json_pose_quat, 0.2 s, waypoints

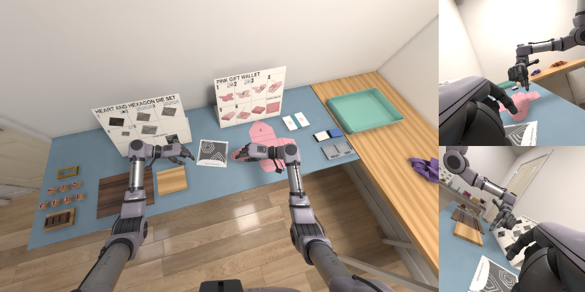R 463 -132 117, 7 56 -83, 20 80 56, 31, tips 15 15 125, 23 78 126, 5 44 75, -11 40 66, -27 38 60. L 466 144 118, -19 -57 -80, -26 82 -52, 32, tips 15 -14 124, 23 -79 125, 5 -44 74, -11 -40 67, -27 -38 60. Base. Head -3 66. Camera 220 -3 831, 41 -2 -91, -5 -100 0
{"right": {"position": [0.463, -0.132, 0.117], "rotation": [0.003, 0.108, 0.950, 0.293], "gripper": 0.031, "thumb": [0.015, 0.015, 0.125], "index": [0.023, 0.078, 0.126], "middle": [0.005, 0.044, 0.075], "ring": [-0.011, 0.040, 0.066], "little": [-0.027, 0.038, 0.060]}, "left": {"position": [0.466, 0.144, 0.118], "rotation": [0.131, 0.099, -0.944, 0.287], "gripper": 0.032, "thumb": [0.015, -0.014, 0.124], "index": [0.023, -0.079, 0.125], "middle": [0.005, -0.044, 0.074], "ring": [-0.011, -0.040, 0.067], "little": [-0.027, -0.038, 0.060]}, "base": [0.000, 0.000, 0.000], "head": [-0.052, 1.150]}

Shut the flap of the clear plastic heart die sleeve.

{"done": true}
